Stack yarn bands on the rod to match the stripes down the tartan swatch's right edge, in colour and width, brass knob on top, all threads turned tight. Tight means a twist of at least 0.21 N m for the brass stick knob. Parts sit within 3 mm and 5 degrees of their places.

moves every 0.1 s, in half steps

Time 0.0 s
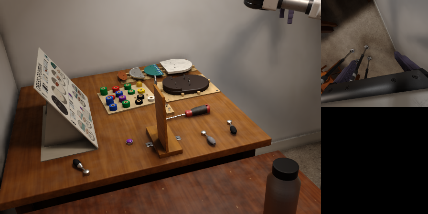C528 R647614663500600501500499600110e591568592

R500500500500500500460
R488498489500498502460
R469494474499496506460
R447490457498492510500e487476443
R430486440495488513500e488450419
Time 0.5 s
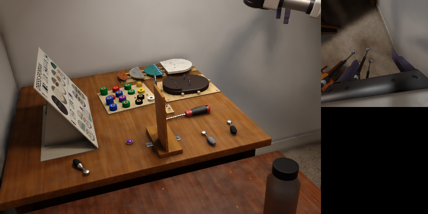C528 R639612656495600500496500600089e590565586

R420484432494486517460e494444412
R416484429493484519460
R416484429493484519470
R416482431493482521500
R416482431493482521500
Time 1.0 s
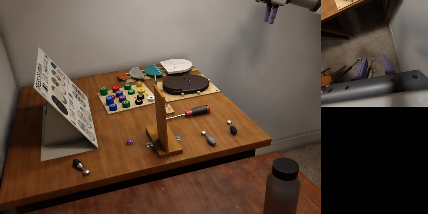C528 R616608637477597492480504598040e589555562

R418482429493482521500
R418482429493482523500
R416482429493482523500
R418482429493482521500
R418482429493482521500
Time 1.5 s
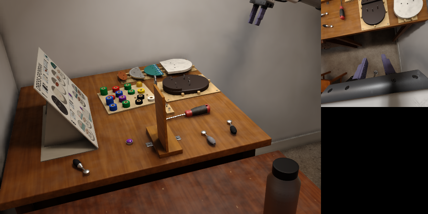C528 R596603619463591482465504593040e594549542

R418482429495484521500
R418482429495484521500
R420482430493484519500
R422482432494486517500
R433486443497490514500e520500459
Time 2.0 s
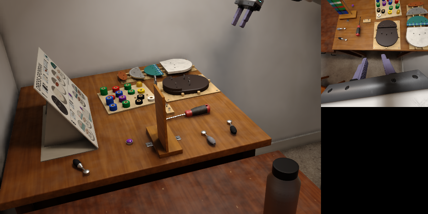C528 R572598597450581470450501586040e601545526

R450488459498492510500e513504470
R471494477
R490498491
R499500498500500502500
R502500500
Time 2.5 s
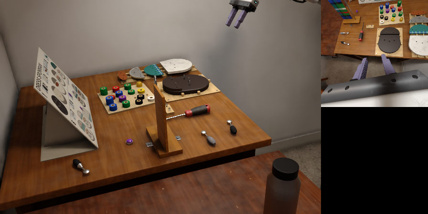C528 R566597593448579468447500585040e603546521

hold
B504500500
B514500500
B528500500
R494504501 B541500500
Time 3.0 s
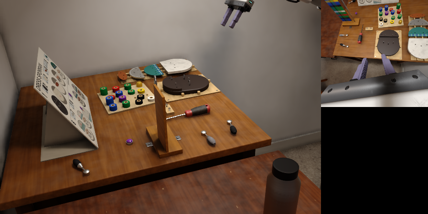C528 R559596593447579468447500585040e597546521

B551500500
B558500500
B561500500
B560500501
B556500501
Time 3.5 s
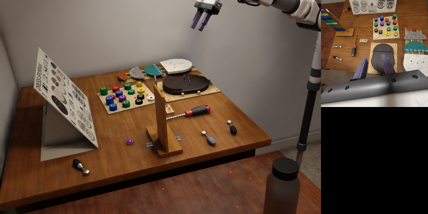C528 R526597593448579468447500585040e566546522

B549500500
B538500500
B526500500
B512500500
hold
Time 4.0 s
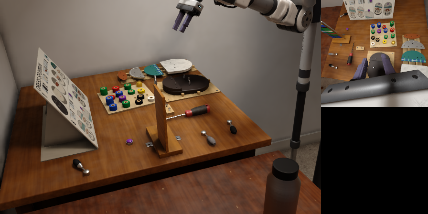C528 R510597593448579468447500585040e548546522

hold
R483510494 B501500500
R458528486500502500500
R437542479
R428546475500504500500
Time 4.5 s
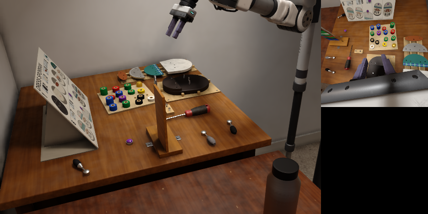C528 R501603589448579468448500585040e547549520

R423550471
R419554470502504500500
R416554472502506500500
R418552472
R418552472500504500500e489542493
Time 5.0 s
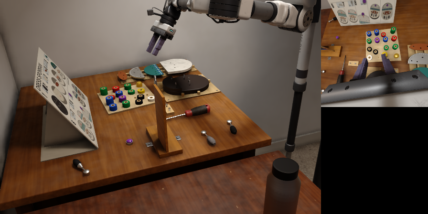C528 R479617581447579470451500587040e546558516

R418552472500506500500
R416554472500506502500
R418552472501506502500
R418552472
R418552472500504500500
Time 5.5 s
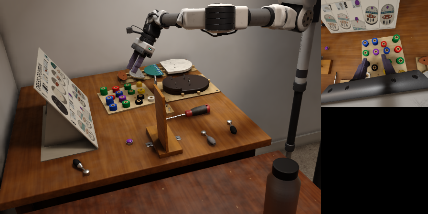C528 R459630574445579472455500589040e542569517

R416552472500506500500
R416552472501506502500
R420552473501504502500
R424548476
R439538481500504500500
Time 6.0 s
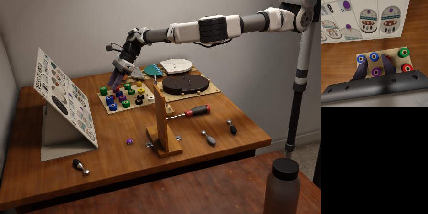C528 R435646565444579474458500591040e537579524

R460524488
R481512495
hold
R498500500
hold
R500502498
R504518493
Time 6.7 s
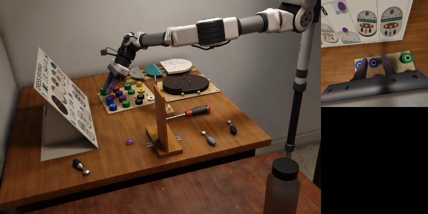C528 R431648564444579475459500591040e536582527

R505536487500500502496
R505544489
R501538496502500500500e503526497
R500522502502500500496e497520503
R500508500500500500500e497508503
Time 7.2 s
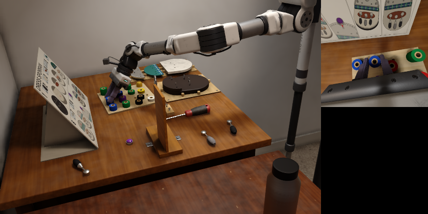C528 R432657562443579475459499591032e537588525

R500500500500500500496
hold
hold
hold
R500474500
R502448499
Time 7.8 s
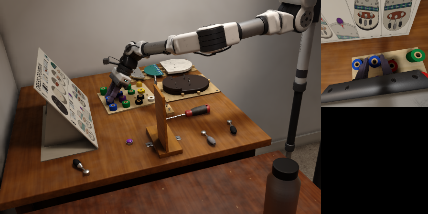C528 R432655562443579475459499591031e537587525

R514426483500498500500
R529420466
R542424446498494500500
R553434434499492498500
R558440429500490498500
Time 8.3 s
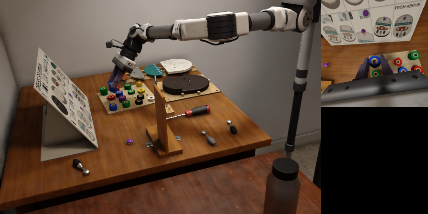C528 R441636551444578473456500590031e544573513

R558442429500488500500e552466436
R556442429500488500500e555466441
R556442429500488498500
R558442429500488498500
R558442429499488498500
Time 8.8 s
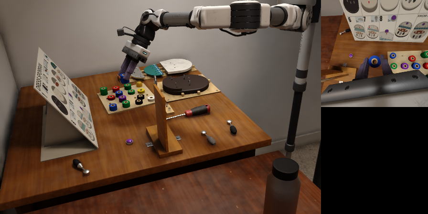C528 R457620532448579467446499584031e559563497

R556440429498488500500
R556442429500486500500
R556442429500488498500
R556442429500490498500e568476467
R558450429500490500500e565508460
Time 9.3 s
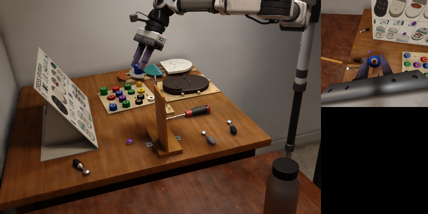C528 R472603513452579462438500578031e578553487

R555460431500490500500e562514463
R545478441e554506474
R532494458
R517500479500498500500
hold
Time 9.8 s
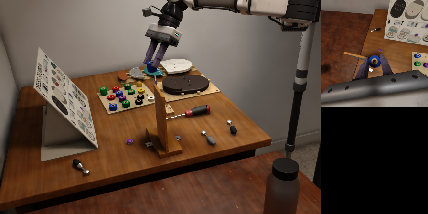C528 R483598500454579460434500575031e590555481

hold
hold
hold
R504512493
R509524488
